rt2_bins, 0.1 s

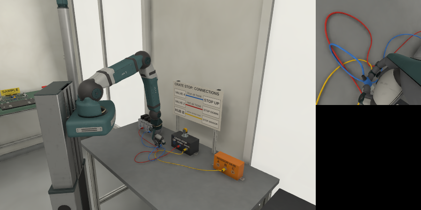R 426 263 885, 52 -35 -78, -43 68 -59, 2, tips 18 34 106, 20 58 107, 7 45 62. Base. Camera 276 -1020 1625, 9 94 -33, 100 -10 -1

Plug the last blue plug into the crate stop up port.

0 137 137 122 125 130 134 255 128 128 128 128 128 128 128 128 128 128 128 128
